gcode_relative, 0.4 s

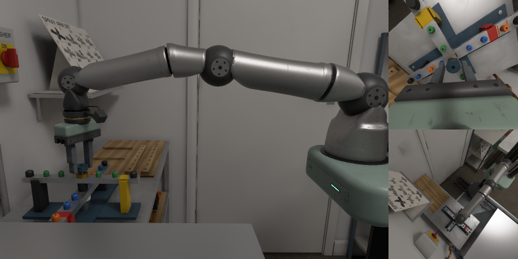R 775 12 138, 0 0 -100, 43 90 0, 41. Base. Camera 477 710 403, -1 -97 -23, -100 0 1

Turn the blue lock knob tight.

G91 G1 X-0.4 Y0.4 Z0.2 A0.0 B-0.1 C47.1 S40.7
